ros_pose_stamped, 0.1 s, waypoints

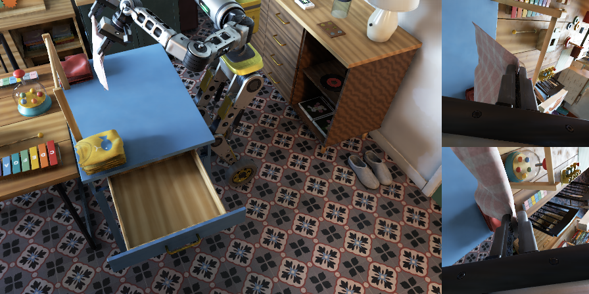R 555 -142 1142, 67 -8 -74, 74 -9 67, 9. L 584 126 1141, 67 -8 -74, 74 -8 67, 3. Base. Camera 680 1362 1949, -28 -59 -76, -90 43 0
right_pose: {position: {x: 0.5548, y: -0.1415, z: 1.1424}, orientation: {x: 0.698, y: 0.619, z: 0.239, w: 0.270}}
right_gripper: {position: 0.0088}
left_pose: {position: {x: 0.5841, y: 0.1258, z: 1.1413}, orientation: {x: 0.697, y: 0.620, z: 0.238, w: 0.270}}
left_gripper: {position: 0.0028}
base: {forward: 0.0000, left: 0.0000, turn_left: 0.000}

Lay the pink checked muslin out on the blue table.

right_pose: {position: {x: 0.5467, y: -0.1437, z: 1.1400}, orientation: {x: 0.704, y: 0.612, z: 0.235, w: 0.272}}
right_gripper: {position: 0.0045}
left_pose: {position: {x: 0.5821, y: 0.1231, z: 1.1398}, orientation: {x: 0.704, y: 0.613, z: 0.236, w: 0.269}}
left_gripper: {position: 0.0044}
